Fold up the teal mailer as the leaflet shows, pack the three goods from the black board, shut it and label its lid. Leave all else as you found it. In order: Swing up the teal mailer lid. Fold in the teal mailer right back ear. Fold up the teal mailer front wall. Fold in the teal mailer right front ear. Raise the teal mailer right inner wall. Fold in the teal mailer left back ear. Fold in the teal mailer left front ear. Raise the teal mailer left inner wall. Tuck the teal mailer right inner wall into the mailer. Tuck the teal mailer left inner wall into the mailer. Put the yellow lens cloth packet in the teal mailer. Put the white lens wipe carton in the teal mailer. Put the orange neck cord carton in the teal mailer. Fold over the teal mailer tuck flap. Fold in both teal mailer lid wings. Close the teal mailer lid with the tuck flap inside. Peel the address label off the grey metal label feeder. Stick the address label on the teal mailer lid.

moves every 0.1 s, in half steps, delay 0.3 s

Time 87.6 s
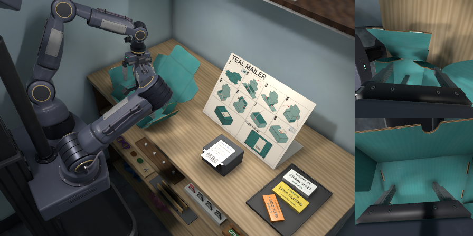C545 R462759524500600500445500583100e480670454 L449737560487599491582516555110e388647552

L474500472498514504500
L474504472498514504500
L470508474498510504500
L471512479
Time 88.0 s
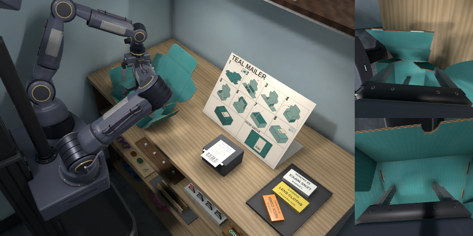C545 R462759524500600500445500583100e480670454 L446738557485598491585517549110e386646551

L470514482
L473516482
L481518486501500497500
L490518492504500492500
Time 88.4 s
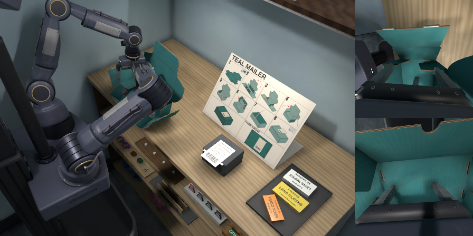C545 R462759524501600500445500583100e480671454 L442738553484598492587518546109e382643550

L495518496504500492500
L497516499503500493486
L504514499499496498500
L511516502498492501476
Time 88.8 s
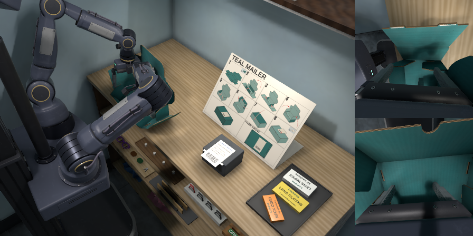C545 R462759524501600500445500583100e480671454 L439741551490599495588511546109e378641549

L516516501499490503500
L511518498498488501482
L508516497499488498500
L504516495500488500500
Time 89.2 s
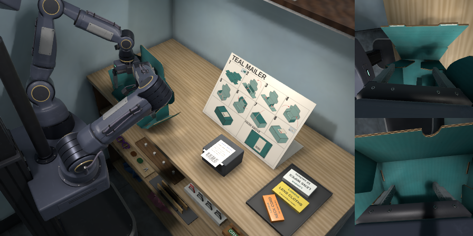C545 R462759524500600500445500583100e480670454 L441741552492600495586510550088e380642549

L502516496
hold
hold
L499514498498500501500
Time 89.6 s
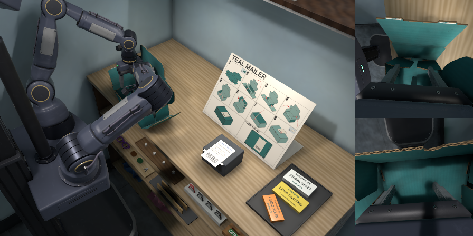C545 R462759524501600500445500583100e480671454 L443741551493600496582508557076e381642549

L500516500500498500492
L506518501502498496500
L508520504504500495483
L508522504506502491500
R498518497 L507518503504502492500
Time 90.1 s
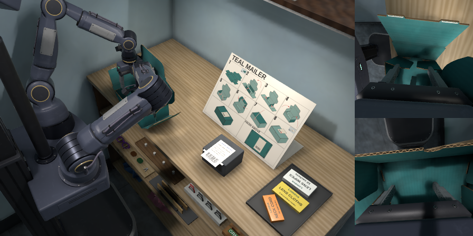C545 R462759524501600500445500583100e480671454 L443741551495600496581507558075e380642548

R498504497
R502470492498500501460 L499516498
R508426483500500500460
R512394479500500500460e486456451 L499516498
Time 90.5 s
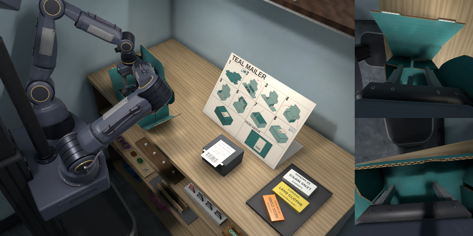C545 R462759524500600500445500583100e480670454 L445742552501600501581499558058e379641548

R513388477e484458453
R518396470501500502460e483460444
R525410459506500505460e485464428
R536420443513500508464e486470405
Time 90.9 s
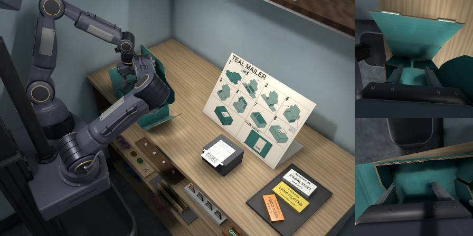C545 R464742521500600500445500583083e477662445 L445742552501600501581499558058e379641548

R548434428518498512500
R557452420526496509500
R560470415533492499500
R562488417539488490500e409456381 L499516498498502501500
